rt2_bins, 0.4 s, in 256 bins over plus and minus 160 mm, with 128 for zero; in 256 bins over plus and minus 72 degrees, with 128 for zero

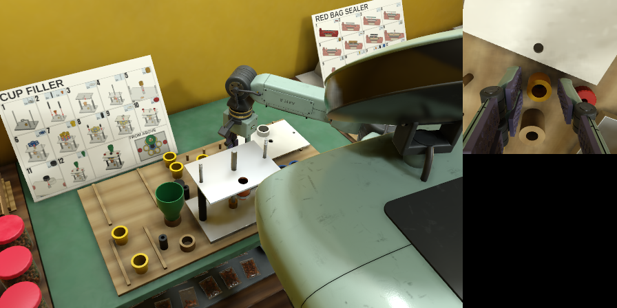R 743 -41 37, 0 0 -100, -87 -50 0, 37. Base. Camera -91 338 864, 68 -29 -67, -38 -93 2

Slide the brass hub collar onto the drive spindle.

0 128 128 128 128 128 128 255 128 128 128
